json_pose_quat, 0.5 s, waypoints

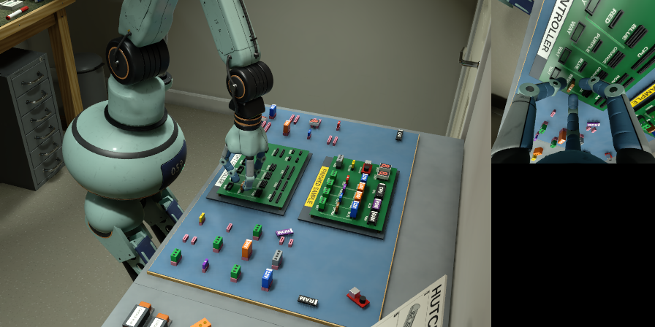R 310 -141 921, -4 0 -100, 100 3 -4, 23, tips 0 -20 147, 16 10 147, -18 10 147. Base. Camera 677 -1129 1684, -29 78 -56, 94 35 1
{"arm": {"position": [0.310, -0.141, 0.921], "rotation": [0.013, -0.695, -0.719, 0.014], "gripper": 0.023, "thumb": [0.000, -0.020, 0.147], "index": [0.016, 0.010, 0.147], "middle": [-0.018, 0.010, 0.147]}, "base": [0.000, 0.000, 0.000]}

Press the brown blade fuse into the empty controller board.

{"arm": {"position": [0.310, -0.141, 0.925], "rotation": [0.014, -0.698, -0.716, 0.015], "gripper": 0.018, "thumb": [0.000, -0.016, 0.147], "index": [0.014, 0.008, 0.147], "middle": [-0.013, 0.008, 0.147]}, "base": [0.000, 0.000, -0.001]}
